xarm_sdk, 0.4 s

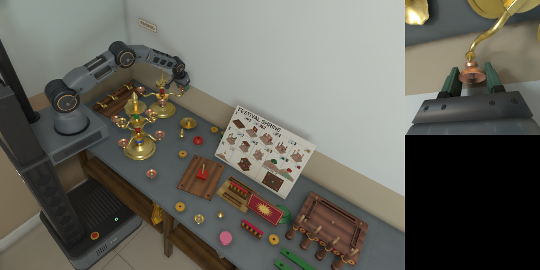R 717 -80 939, 34 3 -94, -9 100 0, 47. Base. Camera -260 -1022 1879, 57 43 -70, 67 -73 9
arm.set_servo_cartesian([717.0, -80.2, 938.8, 179.9, 19.9, -174.7])
arm.set_gripper_position(423)
base.move(0.0, 0.0, 0.0)

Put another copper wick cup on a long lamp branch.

arm.set_servo_cartesian([717.6, -79.8, 918.5, 179.9, 19.9, -174.7])
arm.set_gripper_position(392)
